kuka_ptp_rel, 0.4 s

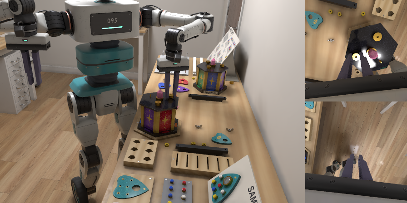R joints 124 81 -102 116 -76 107 -115, 350 -389 287, 0 0 -100, -48 -88 0, 16. L joints 91 36 -92 103 -89 89 -129, 447 140 158, 0 0 -100, -28 -96 0, 23. Torso joints 394. Base. Camera 1330 -503 683, -75 47 -46, 51 86 4

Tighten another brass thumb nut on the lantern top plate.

L: PTP_REL {A1 -0.47, A2 0.05, A3 0.55, A4 0.01, A5 -0.30, A6 0.36, A7 -21.81}
L: GRIP(34.2)
